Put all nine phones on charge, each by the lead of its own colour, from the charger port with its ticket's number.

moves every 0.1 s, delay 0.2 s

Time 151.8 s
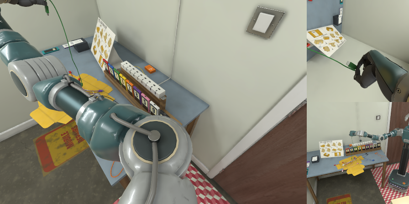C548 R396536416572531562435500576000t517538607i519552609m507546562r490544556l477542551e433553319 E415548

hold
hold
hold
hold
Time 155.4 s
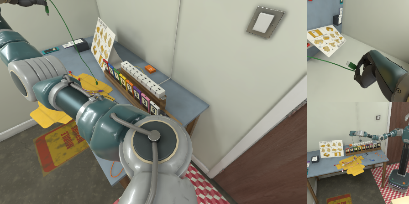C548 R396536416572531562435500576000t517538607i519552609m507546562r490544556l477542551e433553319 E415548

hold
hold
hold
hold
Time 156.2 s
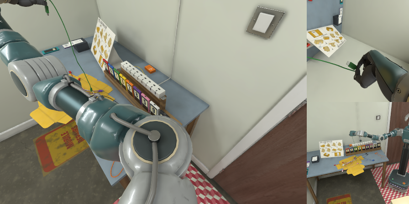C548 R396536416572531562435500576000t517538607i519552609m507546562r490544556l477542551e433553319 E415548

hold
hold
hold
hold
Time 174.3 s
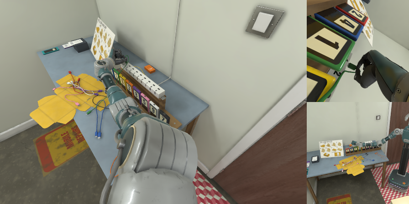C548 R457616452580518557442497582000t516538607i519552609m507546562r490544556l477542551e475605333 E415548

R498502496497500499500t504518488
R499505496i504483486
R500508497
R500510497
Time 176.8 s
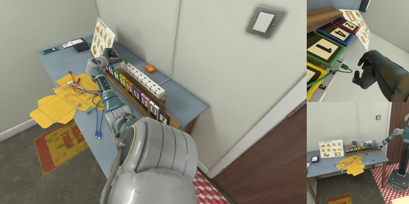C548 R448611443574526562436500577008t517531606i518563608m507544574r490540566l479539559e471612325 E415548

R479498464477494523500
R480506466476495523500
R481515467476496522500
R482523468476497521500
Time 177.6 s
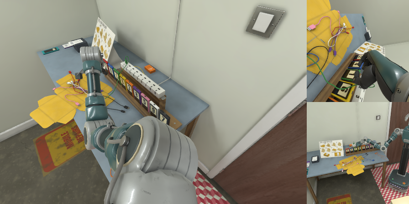C548 R428622412524593529423500564007t517531606i518563608m507544574r490540566l479539559e453610311 E415548

R485541473479499518500e494497496
R486540476479499517500
R488538479480499516500
R490533483482499514500
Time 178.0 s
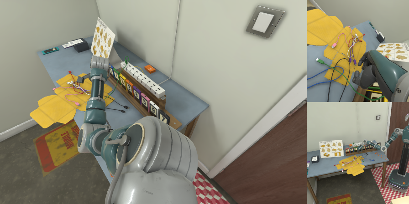C548 R421637401502600503422500562007t517531606i518563608m507544574r490540566l479539559e451610308 E415548

R492529485485499512500
R494525488491500508500
R495522490496500504500
R497513493
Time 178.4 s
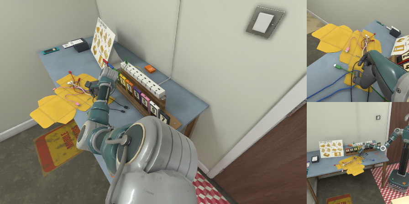C548 R415653391481595475421500561007t517531606i518563608m507544574r490540566l479539559e452610309 E415548

R500504497500500500500
R501499499
hold
hold
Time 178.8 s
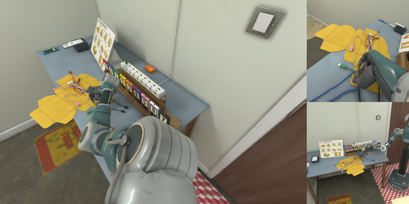C548 R414658390479594473421500561007t517531606i518563608m507544574r490540566l479539559e453611308 E415548

hold
R500498499
hold
R501498500
hold
R501499499
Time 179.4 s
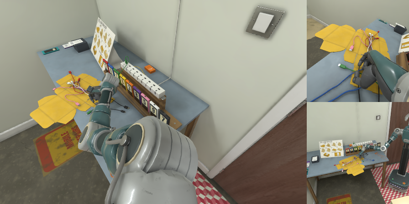C548 R413658390479594473421500561007t517531606i518563608m507544574r490540566l479539559e453611308 E415548

hold
R498502495
R493507489500499500500
R488513483
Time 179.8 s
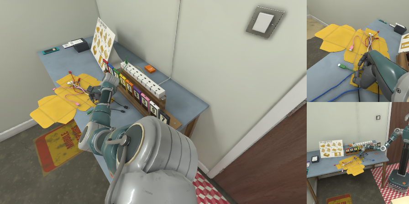C548 R413658389479594473421500561007t517531606i518563608m507544574r490540566l479539559e453611308 E415548

R487517482e495503490
R490519486
R495517493
R500512497500500500500
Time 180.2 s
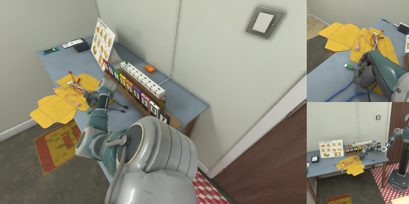C548 R408665383479594473420500560007t517531606i518563608m507544574r490540566l479539559e451613303 E415548

hold
hold
R501503499
Rt500502500i500497500
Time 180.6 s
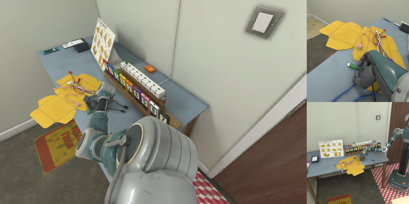C548 R407668383479594473420500560007t518531606i518563608m507544574r490540566l479539559e452614304 E415548

Rt500504500i501495500
hold
Rt500503500i501495500
Ri500495500
Rt499502500i500495500
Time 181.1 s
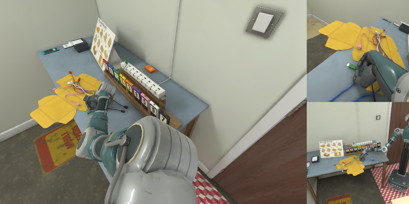C548 R407667384479594473420499560003t518534606i519561608m507544574r490540566l479539559e452613304 E415548

Ri500495499
Rt500502500i501494499
Rt500502500
Rt500503500i500495500
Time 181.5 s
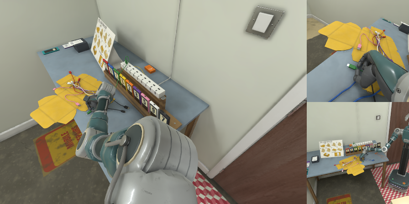C548 R407667384479594473420499560000t517536606i519557608m507544574r490540566l479539559e452613304 E415548

Ri500495500
Rt500499500i499500500
Rt501502499i501497498
Rt501503499i501496498m500500498r500501498l500501498
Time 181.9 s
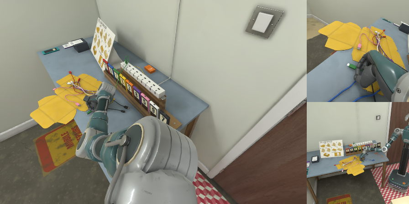C548 R407668384479594473420499560000t517538606i519554608m507544574r490540566l479539559e452613304 E415548

Rm500500497r500500497
Rt500504498m500500497r500500497l501500497
Ri501495498m500500497r500500497l501501498
hold
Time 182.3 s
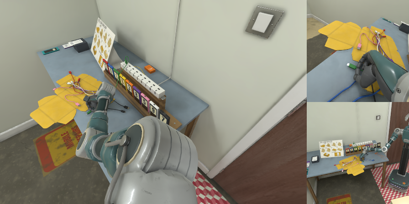C548 R407668384479594473420500560000t518538606i519554608m507544571r490540563l479540557e452613304 E415548

Rt501506497i501494497m500500497r500500497l500500498
R501500497i501493496m500500497r500501498l500500498
R501491497t501507497
R501478498t501508496i501492495
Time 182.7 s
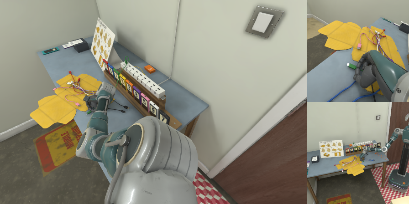C548 R407668383479594473420500560000t518538606i520554608m507544567r490540560l479540554e452613304 E415548

R503461501i501491495
R504451504502500499500t501509495m500501499r500501498l500501499e489487504
R506444507507500494500t501508496m500501498l500501498e488486503
R508440510512500490500t501510495i501490494m500501498r500501498e489488501
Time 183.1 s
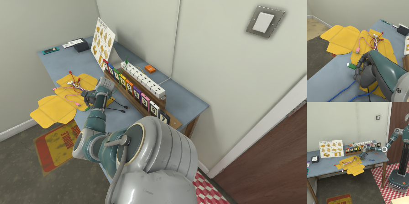C548 R408654384480594474420500560000t518538606i520553608m507544566r490541559l479541554e449611303 E415548

R511442514517500487500t501511494i501489493m500500498r499501498e493492503
R514446518519501485500t501512493l500500499e497494507
R517452523521501483500t502513493i503488492e502496511
R519457527522501482500t501511494i502489493
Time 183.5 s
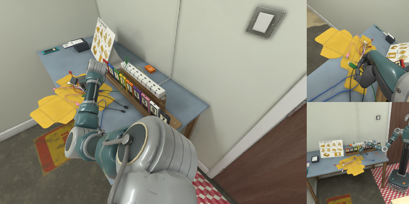C548 R413631391497600496421500561000t518538606i519552608m507545564r490543557l478541552e445607303 E415548

R521464529523501481500t501508496i502492496m500500499
R522469529524502481500
R522475530525502480500t501510495i500491495
R522481531526503478500
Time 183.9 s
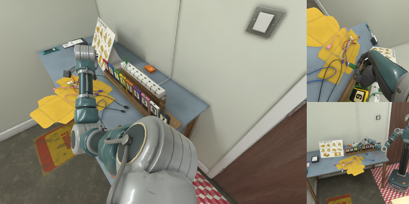C548 R421617403520595524422501562000t518538607i522552608m507545563r489543556l478541551e448607307 E415548

R522490532526503477500t502512493i499491494
R523497532526504477500t503514492i501488492
R523501533524505479500t503515491i503487491
R523502532521506481500t503517489i503485489
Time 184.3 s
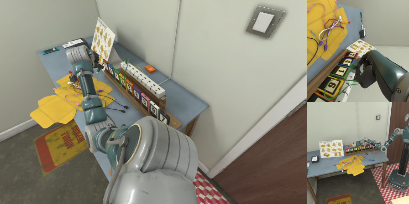C548 R432609419551565556426501567000t516539607i519552608m507545563r489543556l478541551e459614312 E415548

R521505530516507484500t504518488i504484488
R519510525511507489500
R514515517506505494500t503516490i503485490r500501499l500501499
R510518509502503498500t503515491i503487491
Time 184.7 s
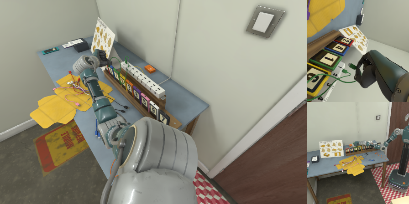C548 R441610433569537563433500574000t516539607i519552608m507545563r489543556l478541551e467615318 E415548

R505513502t503510494i502491494m500501499
Rt503509495i502492495
hold
R501499499m500500501
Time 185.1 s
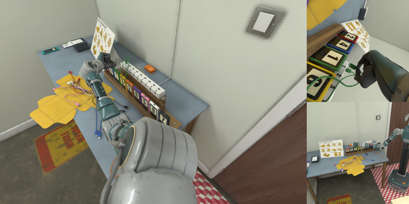C548 R443616435571534561435500576000t516539607i519552608m507545562r490543556l478542550e469615319 E415548

hold
R501499499501500500500
R501499499506501496500
R501499499512502491500
R501500499517503486500
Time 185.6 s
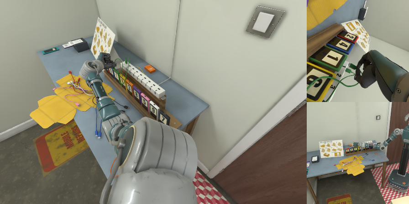C548 R443616436572531562435499576000t516539607i519552608m507545563r490543556l478542550e469615320 E415548

R501501500520503484500
R501502500519503485500
R501502500517503487500
R501504499513502490500t503510494i502491494
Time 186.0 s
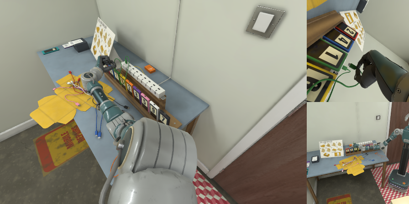C548 R443615436578499562438492578000t516539607i519552608m507545563r490543556l478542550e474615323 E415548

R501506499509501493500t503509495i502492495
hold
hold
R501499498500500500500
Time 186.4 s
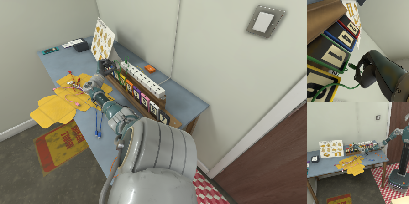C548 R443617436578482560438487578000t516538607i519552608m507545563r490543556l478542550e474613326 E415548

hold
hold
hold
R501498498
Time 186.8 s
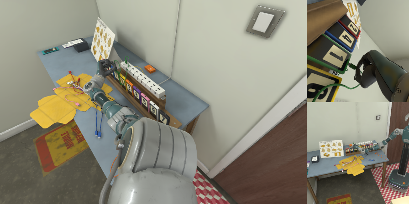C548 R443617436578482559438488578000t516538607i519552608m507545563r490543556l478542550e474613326 E415548

R501498497
R501500497
R501502497
R501504498
R501505498
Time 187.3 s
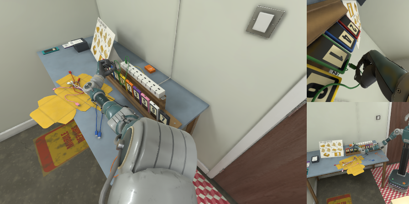C548 R443617436578482560438488578000t516538607i519552608m507545563r490543556l478542550e474613325 E415548

R501504498
Rt503511494i502490494
Rt503513493i503489492
R501502499t503515491i503487491
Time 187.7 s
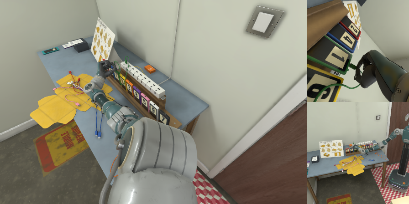C548 R443618436578482559438487578000t516539607i519552609m507545563r490543556l478542550e473612326 E415548

Rt504516490i504486489
Rt504518488i504483487
R501502498495499496500
R501502498490499493500
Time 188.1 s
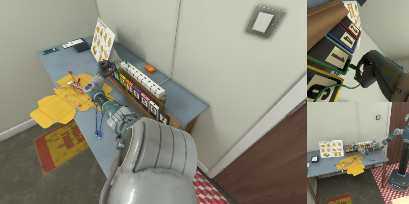C548 R443618436578482559438487578000t516539607i519552609m507545563r490543556l478542550e473612326 E415548

R501504497492500494500
R502507497
R502509498
R501509499499500500500
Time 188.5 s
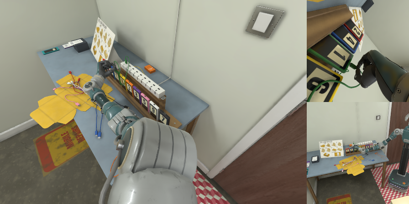C548 R443619436577481561437499578000t516539607i519552609m507545563r490543556l478542550e474614325 E415548

R501507499
hold
hold
R501504498
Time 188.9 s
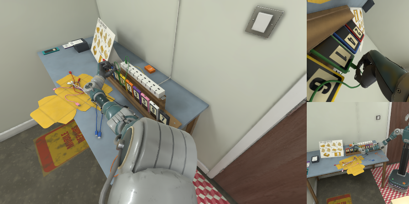C548 R443620437577481561438498578000t516539607i519552609m507545563r490543556l478542550e473613326 E415548

R501502499
R500501499t504512492i503489491m500500502r500499502l500499501
R500499498t502501497i500501496m499498507r500498506l501498505
R501499498t502493500i499510499m499499507r501496507l502496506
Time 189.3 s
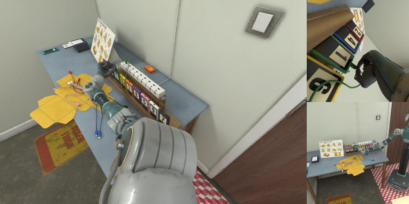C548 R443619437577482561438499578000t516539607i519552609m507545563r490543556l478542551e474613326 E415548

Rt502491501i499511500m500499504r500498507l501498506
Rt501490502i499510501m500500502
Rt500494500i499503500m500500502r500500502l500501503
Rt500499499m500500504r500500502l500500502
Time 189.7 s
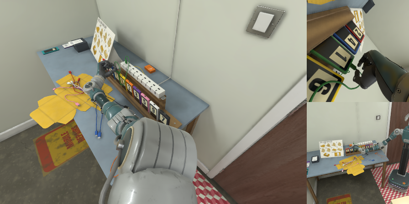C548 R443620436577482561437499578007t518531607i518563608m506544570r490540564l479539558e474614325 E415548

Rt500502499i500499500m500500502
Rt500502500m500500502
hold
hold
Rm500500501
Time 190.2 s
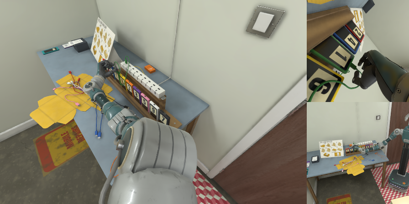C548 R443619436577482561437499578007t518531607i518563608m506543574r490540566l478539560e474614325 E415548

R502499498
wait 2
R501498498
R498496494499500501500
R492491487497501504500
R490486482493504510500
R492483481488508518500
